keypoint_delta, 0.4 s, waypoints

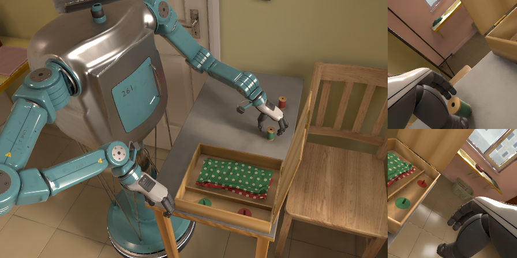R -165 851 530, 0 100 0, 86 0 -51, 40, tips 15 19 125, 21 74 125, 4 75 126. L 226 950 910, 0 100 0, -95 0 32, 50, tips 15 -15 124, 21 -79 125, 4 -79 125. Base. Camera 993, -5 71 70, 100 7 0

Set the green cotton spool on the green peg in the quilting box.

R500500500504500498496500502t500500500i500500500m500500500 L500505500507501498494500502t500494500i500505500m500505500 B500500500
